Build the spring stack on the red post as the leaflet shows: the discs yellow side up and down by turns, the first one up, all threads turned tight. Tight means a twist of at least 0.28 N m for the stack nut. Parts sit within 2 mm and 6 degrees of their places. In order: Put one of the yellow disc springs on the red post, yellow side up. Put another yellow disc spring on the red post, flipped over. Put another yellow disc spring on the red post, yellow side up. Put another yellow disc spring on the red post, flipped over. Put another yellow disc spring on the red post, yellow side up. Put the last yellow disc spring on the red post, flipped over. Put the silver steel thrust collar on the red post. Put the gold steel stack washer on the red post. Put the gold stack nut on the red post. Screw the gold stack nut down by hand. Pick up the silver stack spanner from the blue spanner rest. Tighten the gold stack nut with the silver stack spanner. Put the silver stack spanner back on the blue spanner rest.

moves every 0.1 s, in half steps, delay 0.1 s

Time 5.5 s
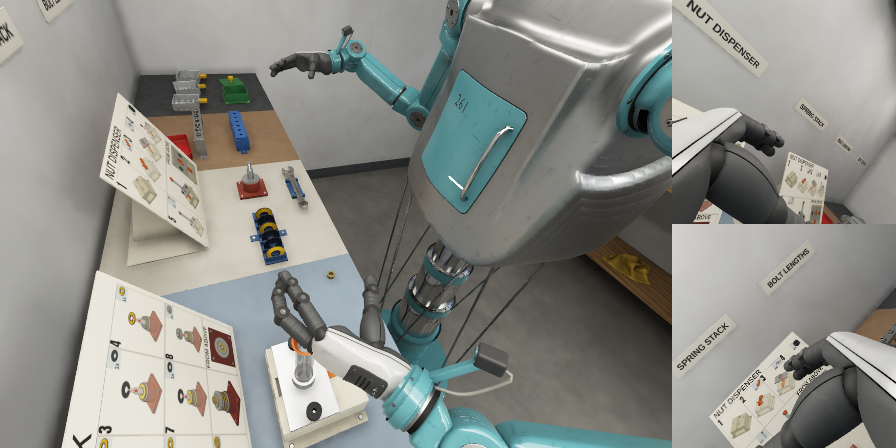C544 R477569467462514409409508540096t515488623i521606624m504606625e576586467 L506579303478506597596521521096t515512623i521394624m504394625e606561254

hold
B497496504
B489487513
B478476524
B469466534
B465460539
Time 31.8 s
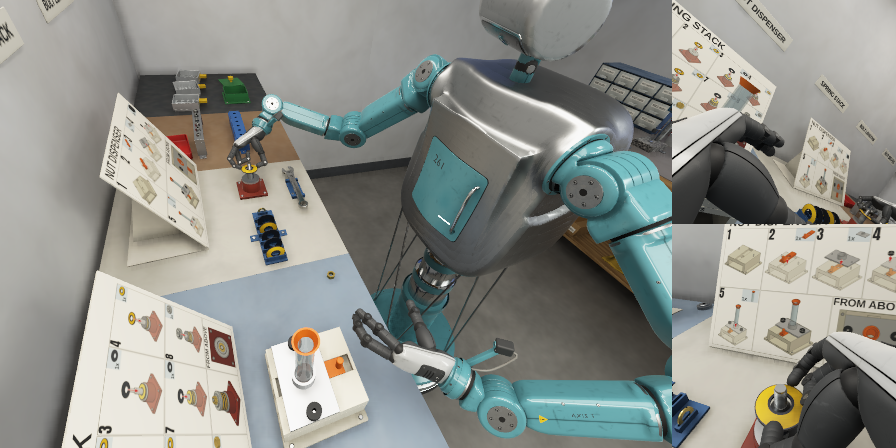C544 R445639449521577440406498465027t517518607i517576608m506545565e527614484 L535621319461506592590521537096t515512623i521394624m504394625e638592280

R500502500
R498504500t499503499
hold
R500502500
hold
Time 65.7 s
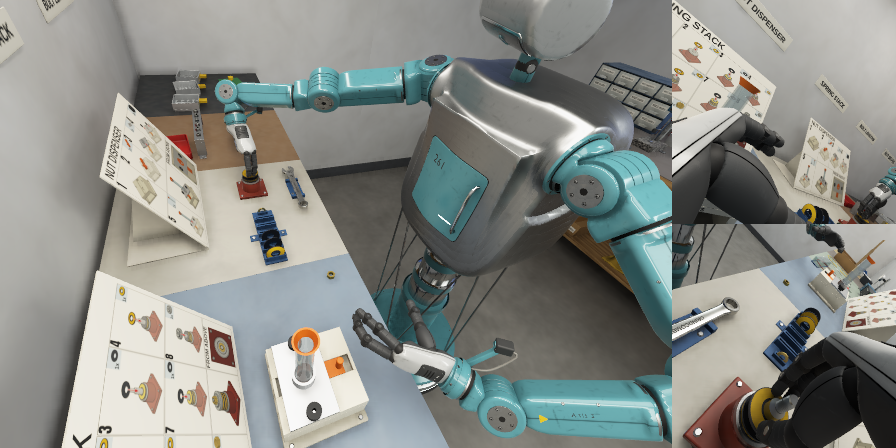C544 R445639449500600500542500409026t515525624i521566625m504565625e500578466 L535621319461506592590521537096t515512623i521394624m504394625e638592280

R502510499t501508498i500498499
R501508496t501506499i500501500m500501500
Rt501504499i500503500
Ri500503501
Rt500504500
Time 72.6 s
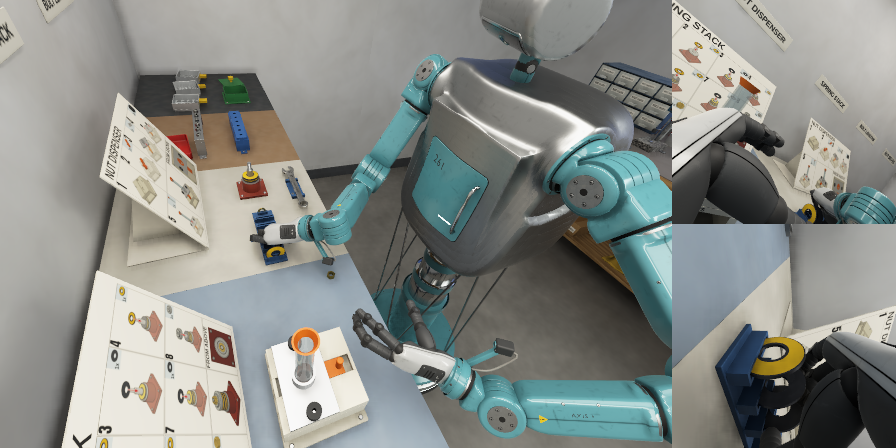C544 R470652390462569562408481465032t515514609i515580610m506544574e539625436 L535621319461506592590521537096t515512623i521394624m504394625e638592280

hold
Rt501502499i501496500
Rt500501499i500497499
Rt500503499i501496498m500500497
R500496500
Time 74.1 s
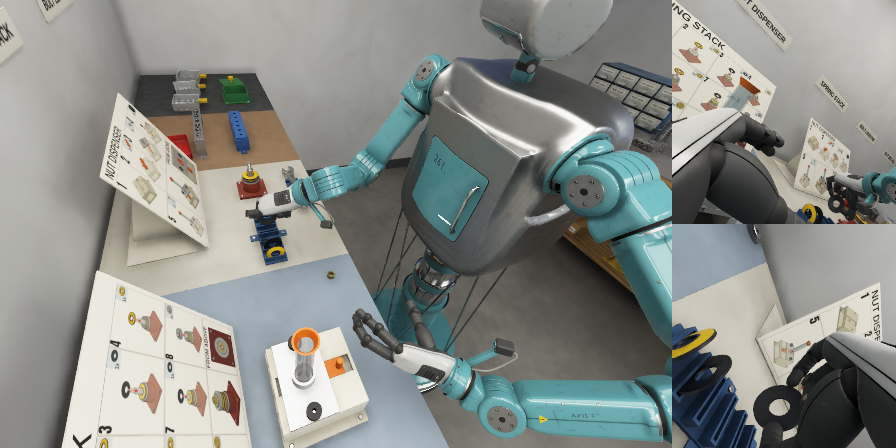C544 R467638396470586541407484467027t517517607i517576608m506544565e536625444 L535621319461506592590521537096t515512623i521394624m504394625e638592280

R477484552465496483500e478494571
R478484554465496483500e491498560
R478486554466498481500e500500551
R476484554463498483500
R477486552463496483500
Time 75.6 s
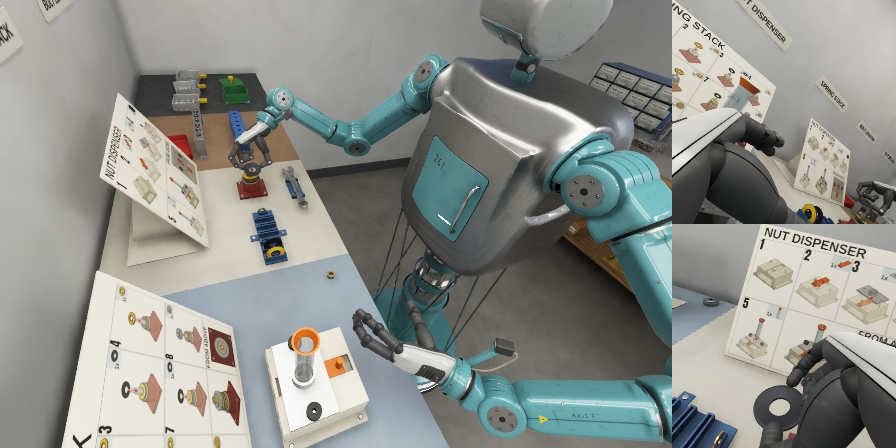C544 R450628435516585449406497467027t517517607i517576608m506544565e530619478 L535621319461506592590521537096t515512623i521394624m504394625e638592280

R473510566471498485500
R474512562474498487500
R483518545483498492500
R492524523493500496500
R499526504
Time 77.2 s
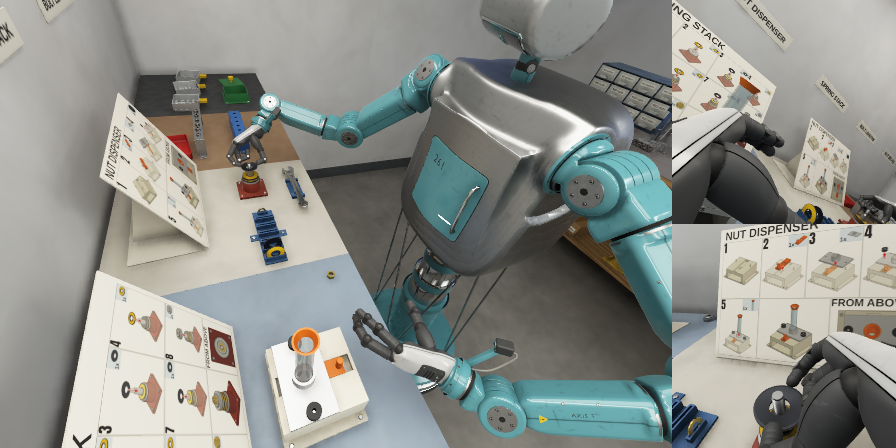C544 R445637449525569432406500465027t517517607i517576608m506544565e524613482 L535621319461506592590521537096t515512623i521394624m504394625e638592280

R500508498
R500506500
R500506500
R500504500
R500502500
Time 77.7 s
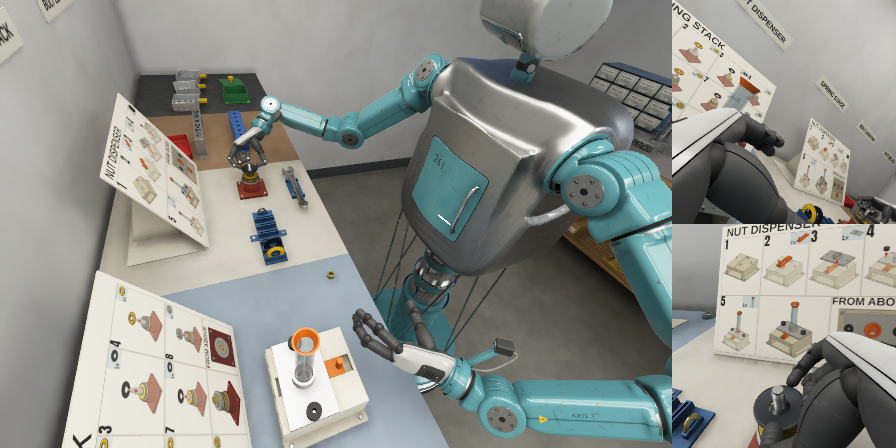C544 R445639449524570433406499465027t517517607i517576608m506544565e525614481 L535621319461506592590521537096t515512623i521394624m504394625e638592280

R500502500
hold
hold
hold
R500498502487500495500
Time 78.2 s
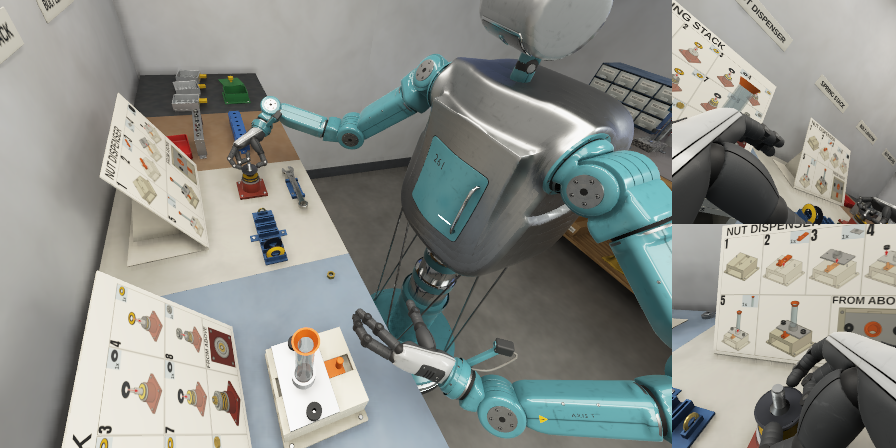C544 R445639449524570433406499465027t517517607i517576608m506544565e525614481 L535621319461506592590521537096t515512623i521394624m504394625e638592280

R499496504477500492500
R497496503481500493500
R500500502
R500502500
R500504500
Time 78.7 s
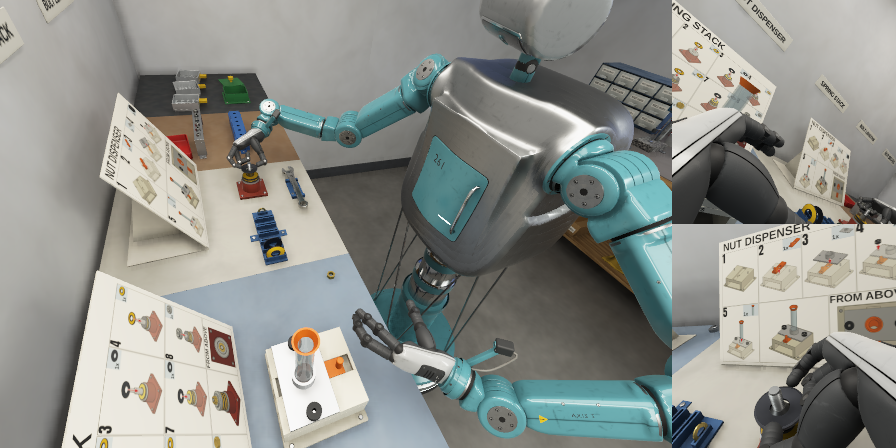C544 R445638449527561425406499465027t517517607i517576608m506544565e523613481 L535621319461506592590521537096t515512623i521394624m504394625e638592280

R500504500
hold
R500502500
hold
hold
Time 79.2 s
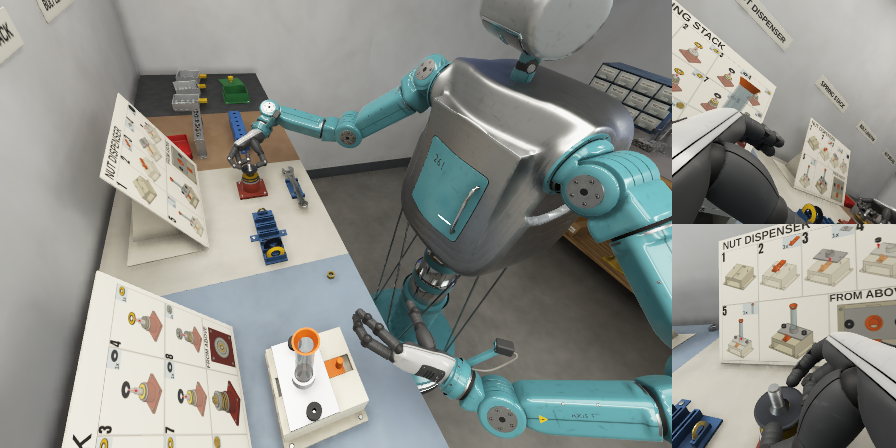C544 R445639449527561425406499465027t517517607i517576608m506544565e523613481 L535621319461506592590521537096t515512623i521394624m504394625e638592280

hold
R500504500
R500512500
R500518500
R500520500
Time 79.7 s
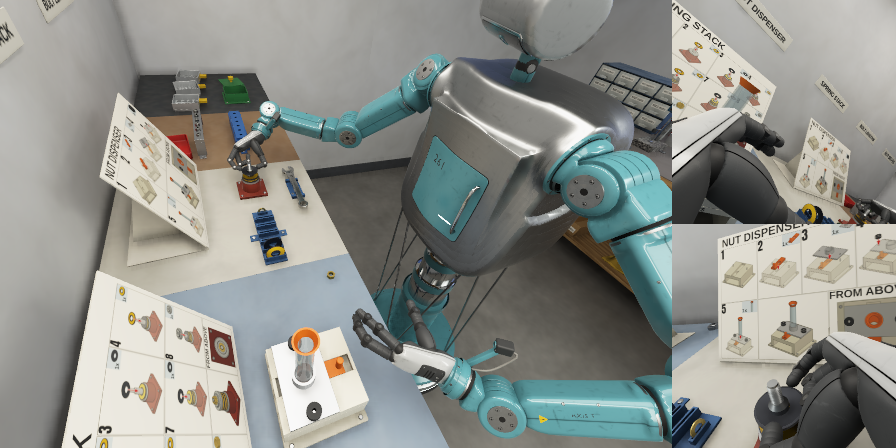C544 R445641449527561425406499465027t517517607i517576608m506544565e523613481 L535621319461506592590521537096t515512623i521394624m504394625e638592280

R500514500
R500506500
hold
hold
hold
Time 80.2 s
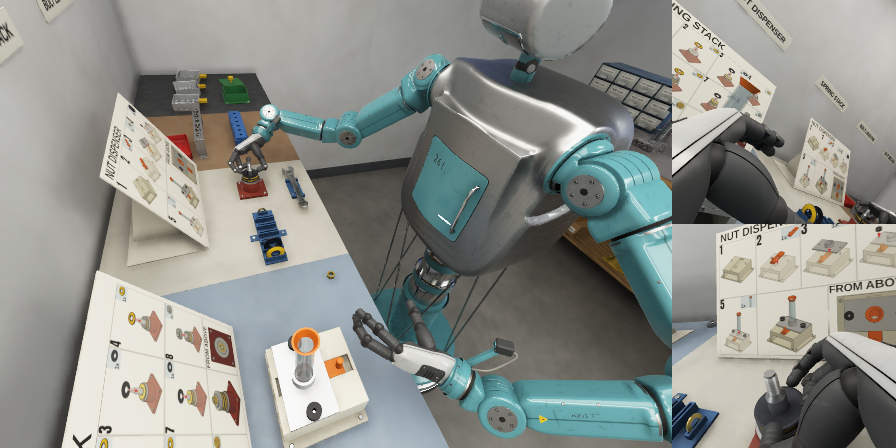C544 R445643449527561425406499465027t517517607i517576608m506544565e523613480 L535621319461506592590521537096t515512623i521394624m504394625e638592280

hold
hold
Rt499504499i500494497m500501499
hold
hold
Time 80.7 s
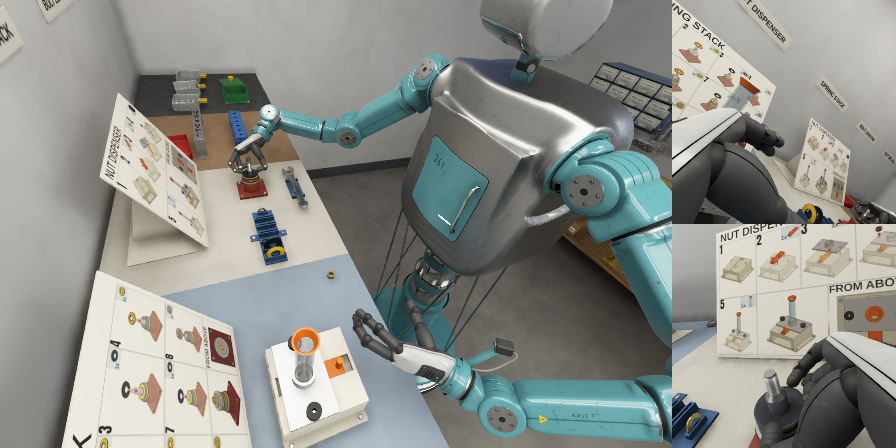C544 R445643449527561426406499465028t516517607i516576608m506544565e523613480 L535621319461506592590521537096t515512623i521394624m504394625e638592280

hold
hold
hold
hold
hold
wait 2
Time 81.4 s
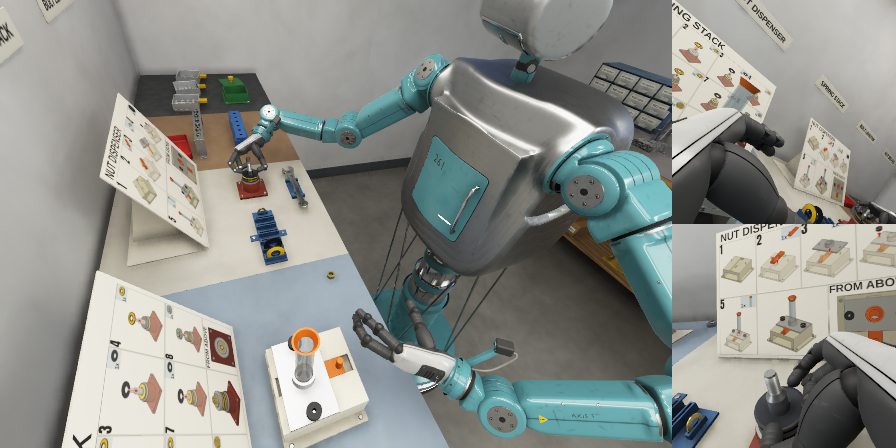C544 R445643449527561426406499465028t516517607i516576607m506545564e523613480 L535621319461506592590521537096t515512623i521394624m504394625e638592280

hold
hold
hold
hold
hold
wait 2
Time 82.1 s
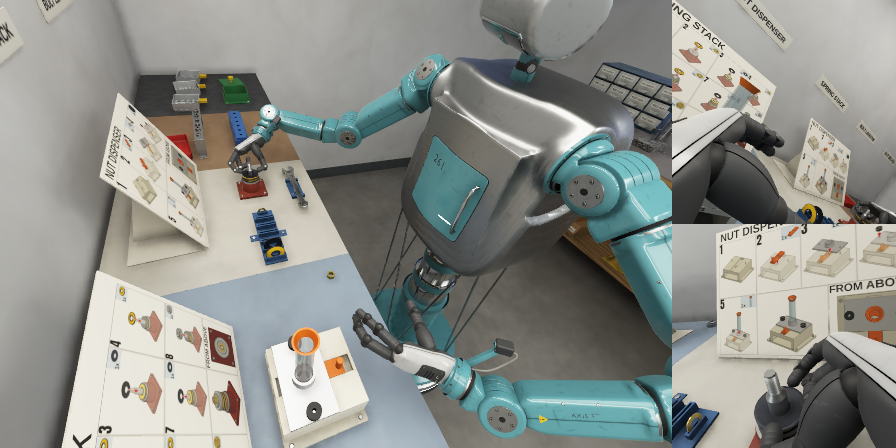C544 R445643449527561426406499465028t516517607i516575607m506545564e523613480 L535621319461506592590521537096t515512623i521394624m504394625e638592280

hold
hold
hold
hold
hold
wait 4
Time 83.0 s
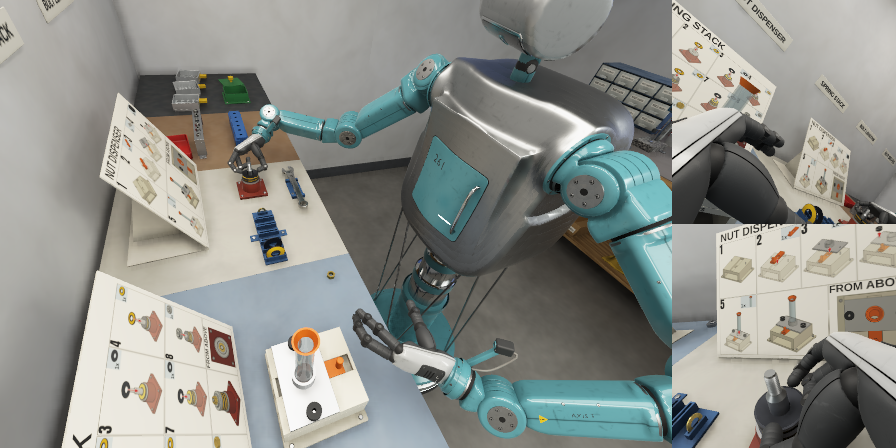C544 R445643449527561426406499465028t516517607i516575607m506545564e523613480 L535621319461506592590521537096t515512623i521394624m504394625e638592280

hold
Rt500503499i501497499
Rt500501500i500499500
Rt500499500i500501500
Rt500498500i500502500
Rt500497501i500503500
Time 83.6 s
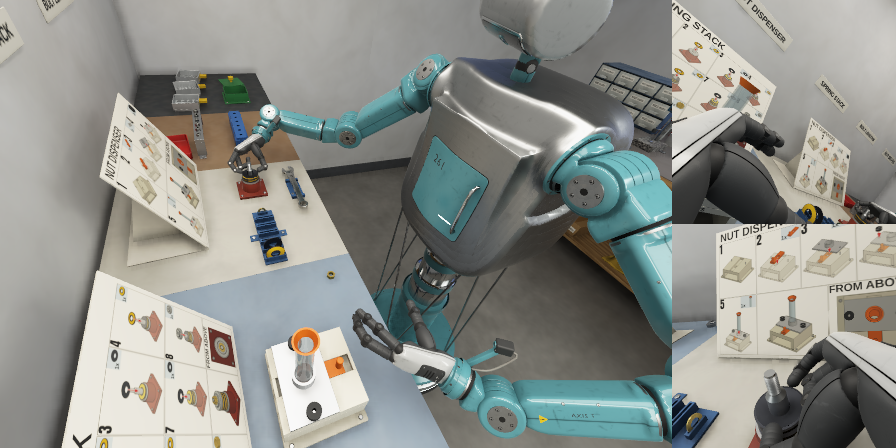C544 R445643449527561426406499465028t516517607i516576607m506545564e523613480 L535621319461506592590521537096t515512623i521394624m504394625e638592280

Rt499497502i499503502m500499504
Rm500499507
Rm500499507
R500490500m500500506
R500468500
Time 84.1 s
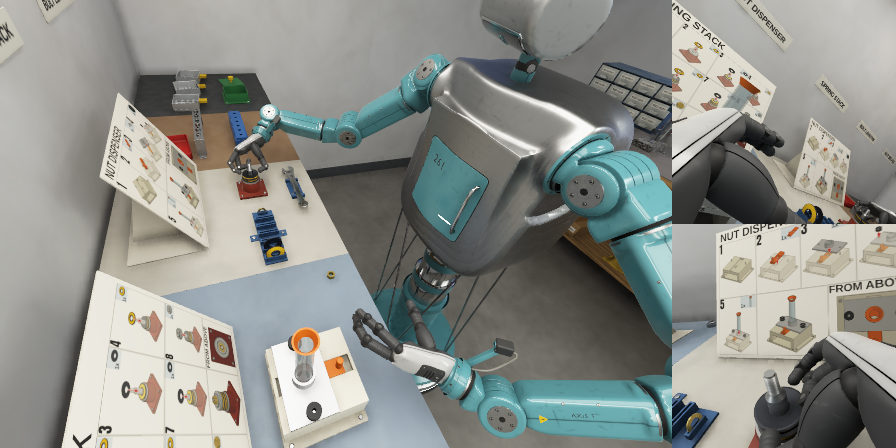C544 R445643449527561425406499465033t515514609i515579609m506543571e523613480 L535621319461506592590521537096t515512623i521394624m504394625e638592280

R503448495503500503500
R509442480511500505500m500500501
R515452463520502509500
R521474448528504513500
R525492440533504516500e533532483
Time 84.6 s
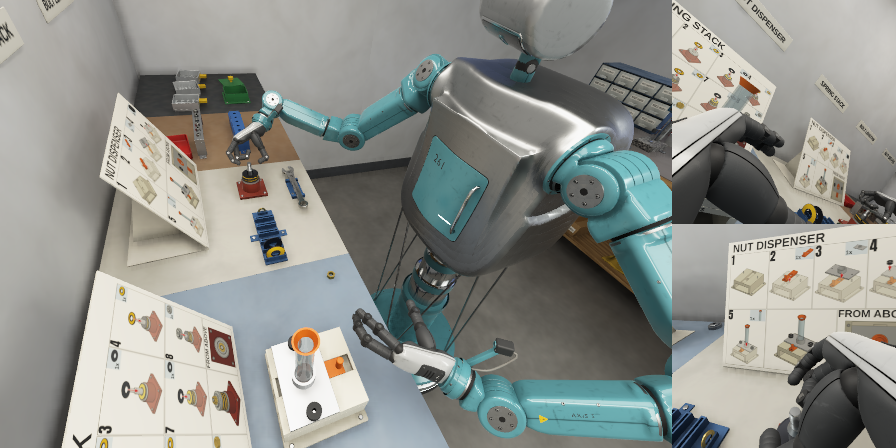C544 R447632444523570432406498466033t515513609i515579609m506544574e526615481 L535621319461506592590521537096t515512623i521394624m504394625e638592280

R526500438535504517500
R526500438535504517500
R528500439533502514500
R526500436533502514500
R526502436535504517500
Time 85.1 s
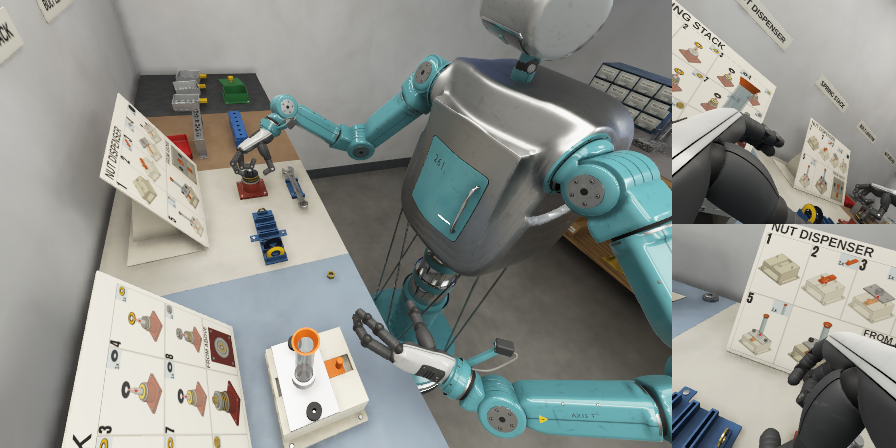C544 R453632429509590457406494468033t515513609i515579609m506543574e533622477 L535621319461506592590521537096t515512623i521394624m504394625e638592280

R526502436535504517500
R526502438535504517500
R526502438535504517500
R526504438535504517500
R526504436535504515500
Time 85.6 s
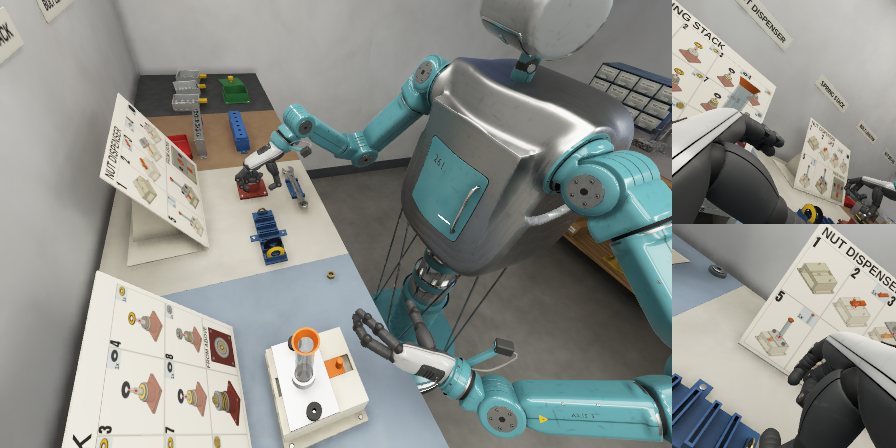C544 R459633414493599487406490469033t515513609i515579609m506543574e534624470 L535621319461506592590521537096t515512623i521394624m504394625e638592280

R526504436535504515500
R524504438535504517500
R526504438535504517500
R526504438535504515500e480486448
R526506438535504515500e474480448
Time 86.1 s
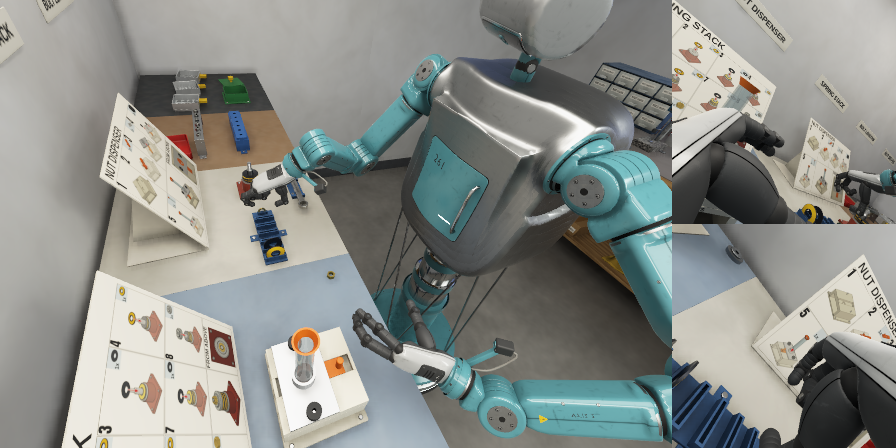C544 R466634399479596518406486469033t515513609i515579609m506543574e531624456 L535621319461506592590521537096t515512623i521394624m504394625e638592280

R524506438535504517500
R526508438535504517500
R526508436535504515500
R526510436535502515500
R523516442532502514500e496470433
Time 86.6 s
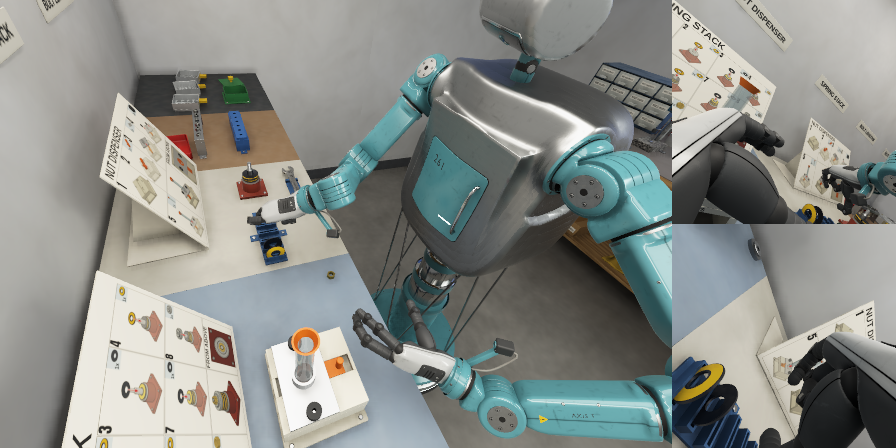C544 R472635384468581548407482467033t515513609i515579609m506543574e528619439 L535621319461506592590521537096t515512623i521394624m504394625e638592280

R519534455526502513500e489470452
R511548472518502509500e490476467
R505552487e494486484
R501540496e495492497
R500522500e498498501
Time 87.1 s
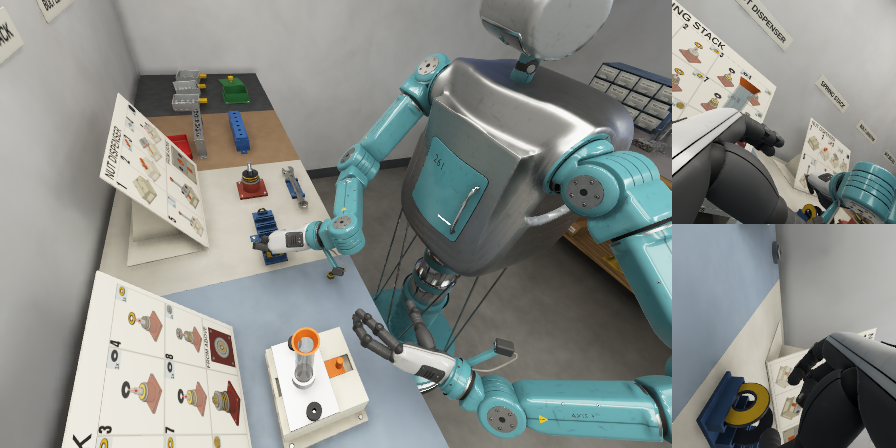C544 R475644376462569562408481465033t515513609i515579609m506543574e527613427 L535621318461506592590521537096t515512623i521394624m504394625e638592280

Re500500502
hold
hold
R500516500e496498499
R500530500e494496499
R500530500e494494499
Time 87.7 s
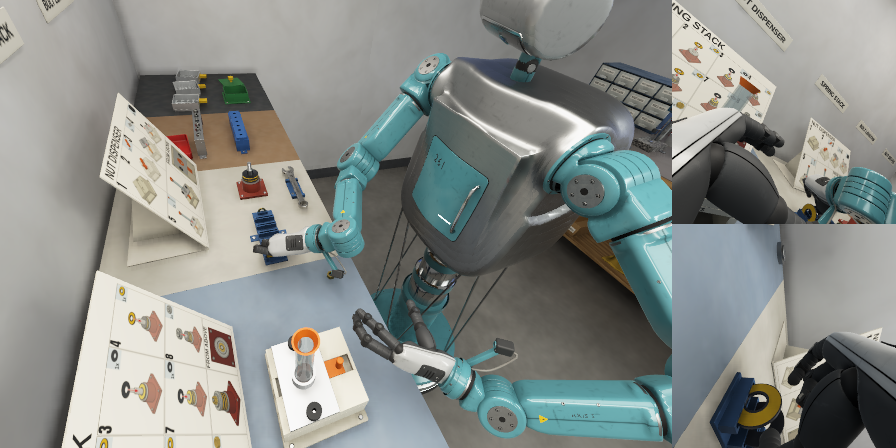C544 R475647376462569561408481465033t515513609i515579609m506543574e527612427 L535621319461506592590521537096t515512623i521394624m504394625e638592280

R500522500e497496497
R500512500e498498500
hold
hold
hold
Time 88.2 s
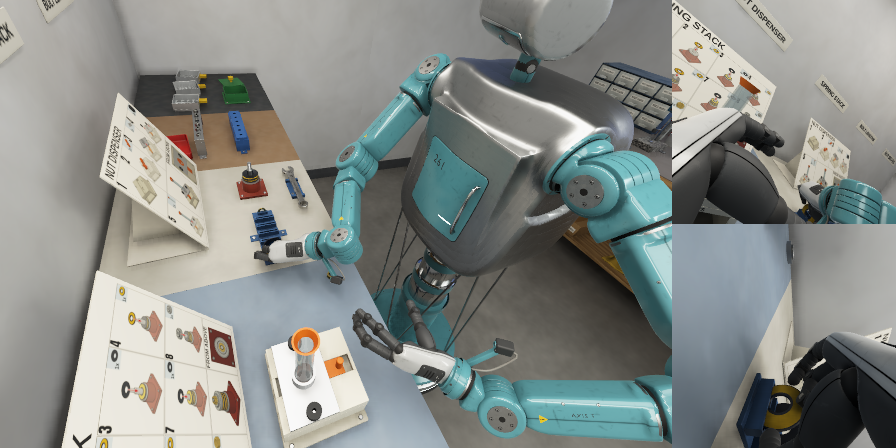C544 R475652376462569561408481465033t515513609i515579609m506543574e526612427 L535621319461506592590521537096t515512623i521394624m504394625e638592280

Rt501505497i501495498
hold
Rt501505498
Rt501505499i501496500
Rt500502499i500498499
Rt500504499i501495499m500500497
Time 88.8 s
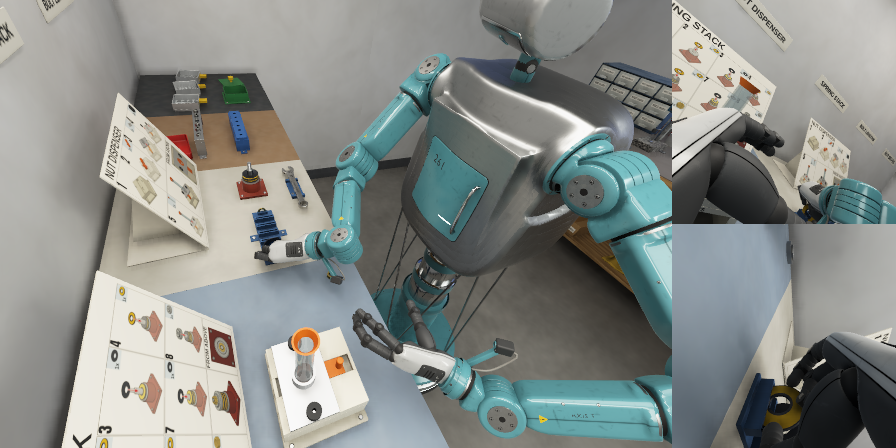C544 R475652376462569561408481465027t516518607i516576608m506543574e526612427 L535621319461506592590521537096t515512623i521394624m504394625e638592280

R500496500
R500488500m500500497
R500482500m500500497e485488501
R500480500e481484501
R498470501494500499500i500495498m500500497e479484511
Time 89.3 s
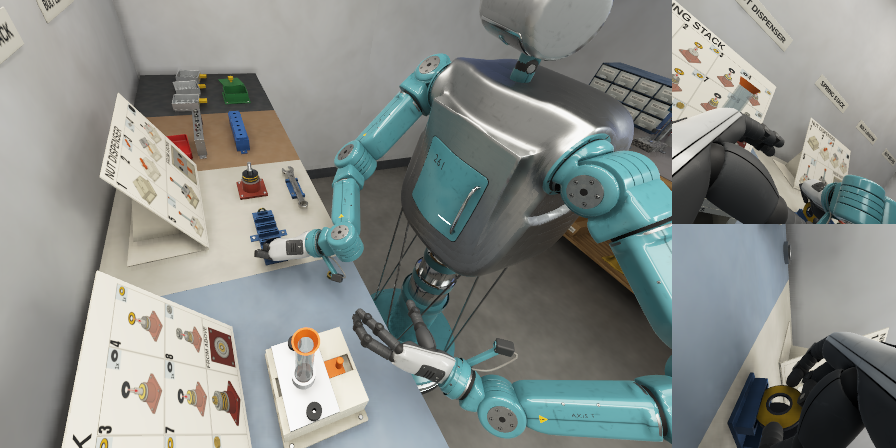C544 R475650376462569561408481465027t516518607i517576608m506544570e525611427 L535621319461506592590521537096t515512623i521394624m504394625e638592280

R496454507487500495500
R491446520478498488500m500500497
R484454539471496485500
R478466554465496483500
R474476564463498483500m500501498
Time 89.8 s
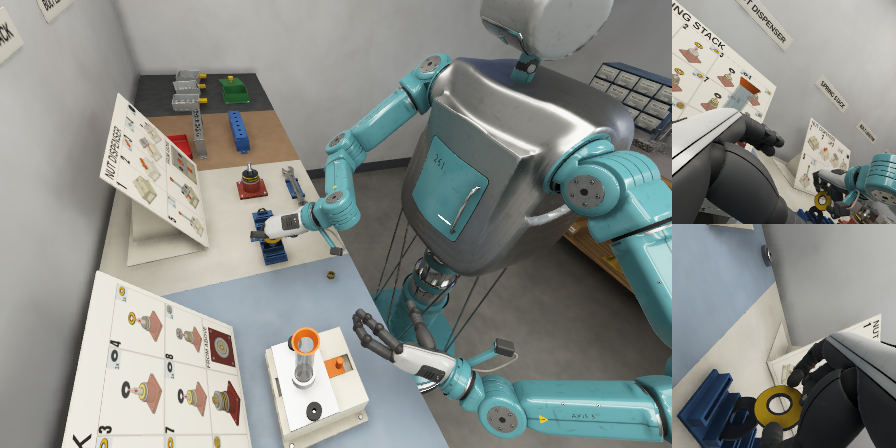C544 R473639381468582547407483466027t517518607i516576608m506544566e518609437 L535621318461506592590521537096t515512623i521394624m504394625e638592280

R471482569463498483500
R471484569466496481500
R471486569465496483500
R471486569465496483500
R472486569465496483500
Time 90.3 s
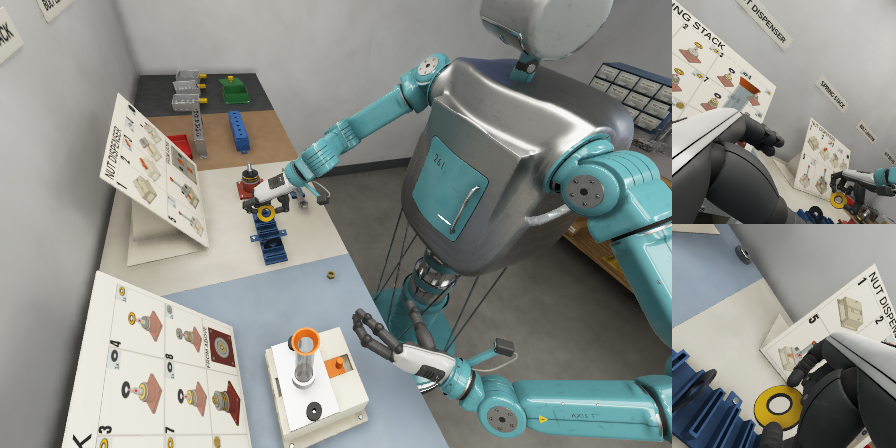C544 R466635397481597517406487468028t517518607i516576608m506545564e516611463 L535621319461506592590521537096t515512623i521394624m504394625e638592280

R471486569463496483500
R471488569463498483500
R471488569463498483500
R472488569465496483500
R471488569466496481500
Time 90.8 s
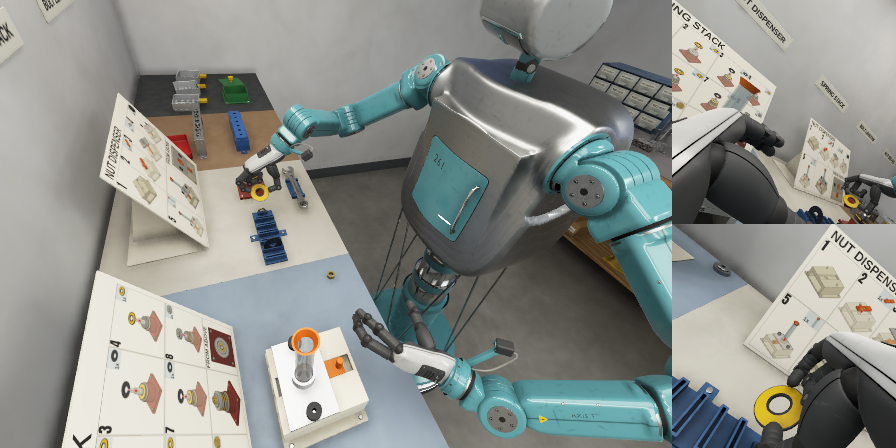C544 R459632414497599485405492469028t517518607i516576608m506545564e521608486 L535621319461506592590521537096t515512623i521394624m504394625e638592280

R471488569464496481500
R471490569463496483500
R472492569463496483500
R472496571463496483500
R470500573465498483500
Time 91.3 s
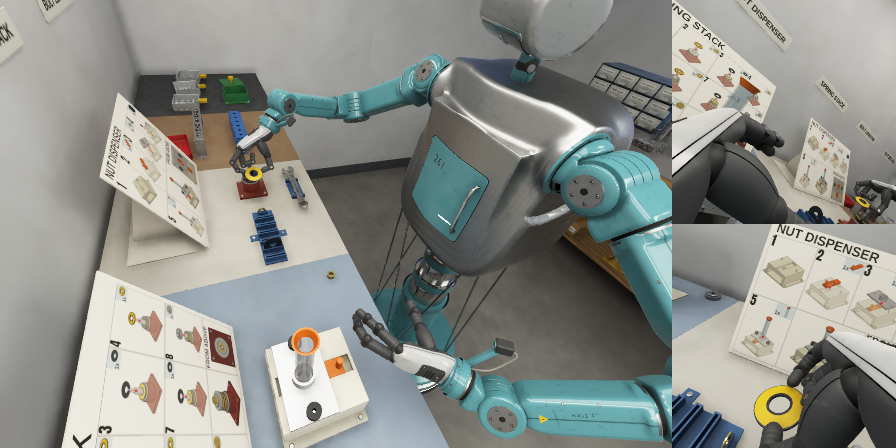C544 R452629431513588455406497467028t517518607i516576608m506545564e527602501 L535621319461506592590521537096t515512623i521394624m504394625e638592280

R470504571469498484500
R473510566472498487500
R477514560476496488500
R483518545482498491500
R493524521
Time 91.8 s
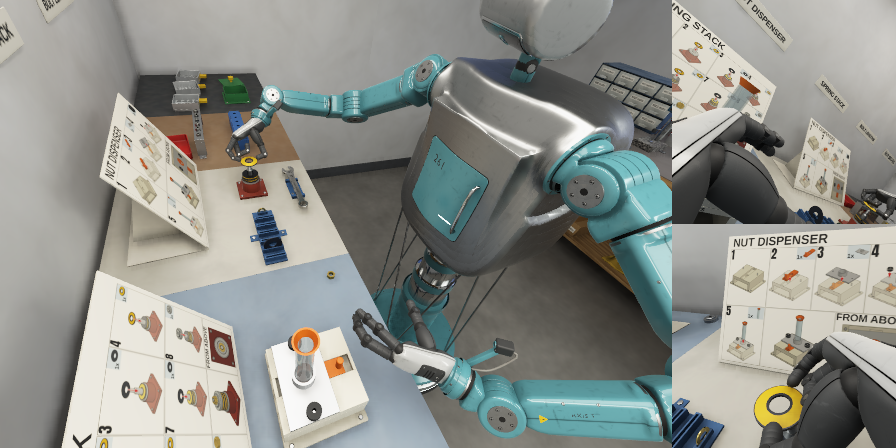C544 R445630447525571434406500465028t517518607i516576608m506545564e527602501 L535621319461506592590521537096t515512623i521394624m504394625e638592280

R499526504
R500524500
R500520500
R500514500
R500510500
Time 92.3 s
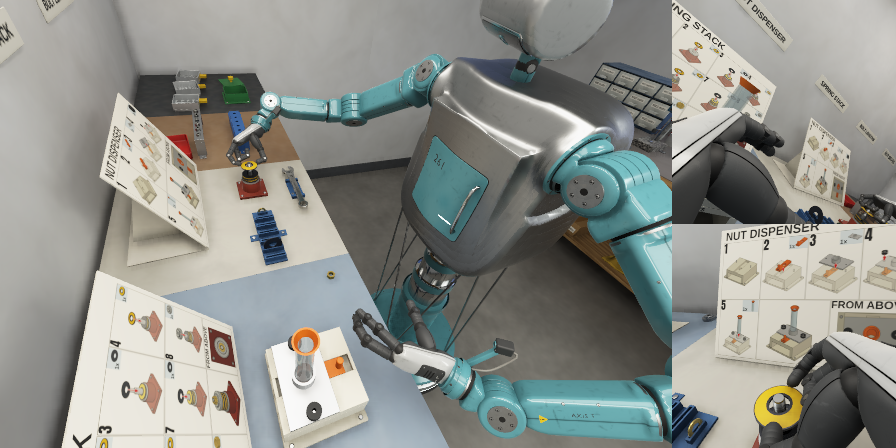C544 R445636449525570433406500465028t517518607i516576608m506545564e526604498 L535621319461506592590521537096t515512623i521394624m504394625e638592280

R500506500
R500504500
hold
hold
hold
R500504500498500501500
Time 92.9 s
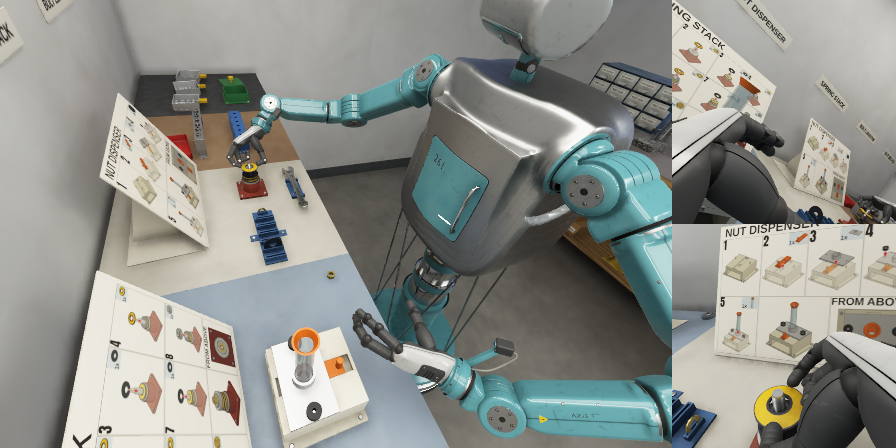C544 R445637449525570433406500465028t517518607i516576608m506545564e526604498 L535621319461506592590521537096t515512623i521394624m504394625e638592280

R502508500495500503500
R502510500495500503500
R500508500
R498506500
hold
